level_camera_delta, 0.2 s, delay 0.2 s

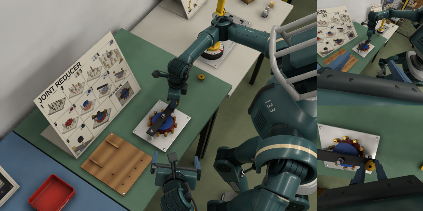R 118 1282 922, 0 100 -1, 18 0 98, 28. L 97 1042 541, 7 51 86, 99 3 -10, 110. Base. Camera 1363, 4 82 58, 100 -4 0

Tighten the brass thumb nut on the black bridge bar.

R500500500500502500515 L500500500 B500500500
